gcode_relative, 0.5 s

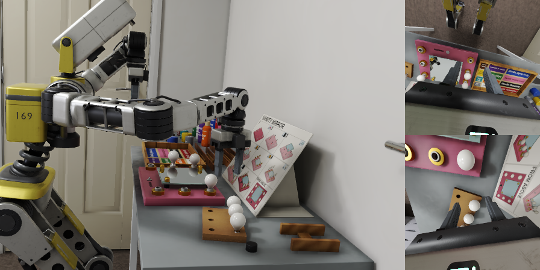R 516 -246 127, 0 1 -100, 93 37 0, 57. L 250 89 272, 0 1 -100, -1 100 1, 52. Base. Camera 205 -1303 430, 21 96 -18, 98 -19 8

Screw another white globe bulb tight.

T1 G91 G1 X12.3 Y-40.0 Z-31.6 A0.0 B-0.1 C6.9 S57.5
